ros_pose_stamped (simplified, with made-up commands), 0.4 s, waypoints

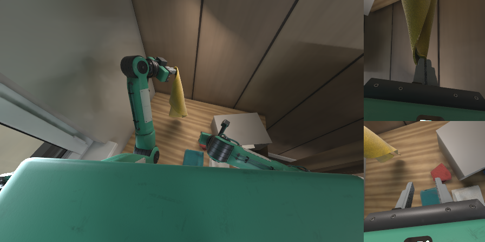R 398 -118 1127, 61 2 -79, -17 -97 -15, 45. L 632 75 1337, 67 -52 -53, 68 72 15, 2. Base. Head 3 58. Camera 123 2 1703, 53 3 -85, 5 -100 0
right_pose: {position: {x: 0.3983, y: -0.1184, z: 1.1273}, orientation: {x: -0.940, y: 0.106, z: -0.321, w: 0.045}}
right_gripper: {position: 0.0452}
left_pose: {position: {x: 0.6318, y: 0.0745, z: 1.3367}, orientation: {x: 0.355, y: 0.798, z: -0.119, w: 0.473}}
left_gripper: {position: 0.0024}
base: {forward: 0.0000, left: 0.0000, turn_left: 0.000}
head: {pan: 0.052, tilt: 1.012}

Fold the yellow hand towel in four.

right_pose: {position: {x: 0.3981, y: -0.1186, z: 1.1277}, orientation: {x: -0.940, y: 0.106, z: -0.321, w: 0.046}}
left_pose: {position: {x: 0.6315, y: 0.0737, z: 1.3366}, orientation: {x: 0.355, y: 0.798, z: -0.119, w: 0.473}}
left_gripper: {position: 0.0000}
head: {pan: 0.050, tilt: 1.011}
